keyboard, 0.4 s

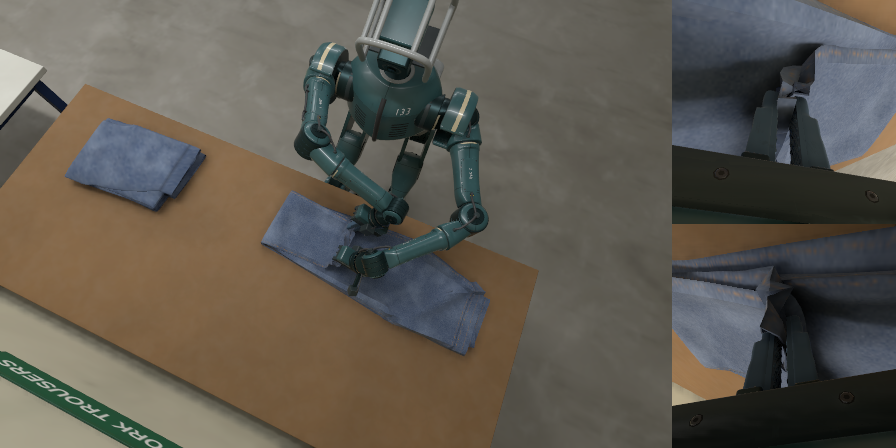R 56 1133 370, -54 84 5, 77 52 -36, 7. L 11 1134 264, -46 85 26, -77 -52 36, 11. Base. Camera 1181, 0 95 32, 100 0 0

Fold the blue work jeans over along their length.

R> d2 f3 x1 L> d9 f2 s4 x6
